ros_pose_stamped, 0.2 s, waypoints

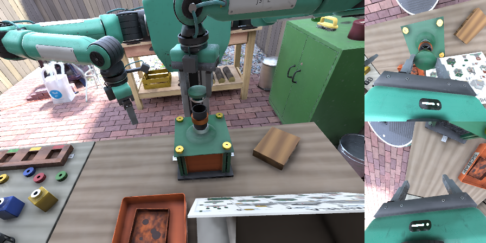R 426 -232 1029, 0 0 -100, 88 48 0, 90. L 476 4 1120, 0 0 -100, 36 93 0, 54. Base. Camera 912 -6 1392, -75 -8 -65, 0 99 -12
right_pose: {position: {x: 0.4258, y: -0.2318, z: 1.0287}, orientation: {x: 0.512, y: 0.859, z: 0.000, w: 0.002}}
right_gripper: {position: 0.0902}
left_pose: {position: {x: 0.4758, y: 0.0038, z: 1.1202}, orientation: {x: -0.183, y: -0.983, z: -0.001, w: 0.001}}
left_gripper: {position: 0.0545}
base: {forward: 0.0000, left: 0.0000, turn_left: 0.000}

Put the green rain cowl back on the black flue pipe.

right_pose: {position: {x: 0.4258, y: -0.2316, z: 1.0287}, orientation: {x: 0.512, y: 0.859, z: 0.000, w: 0.002}}
left_pose: {position: {x: 0.4754, y: 0.0051, z: 1.1195}, orientation: {x: -0.183, y: -0.983, z: -0.001, w: 0.001}}
left_gripper: {position: 0.0446}
base: {forward: 0.0001, left: -0.0001, turn_left: 0.000}
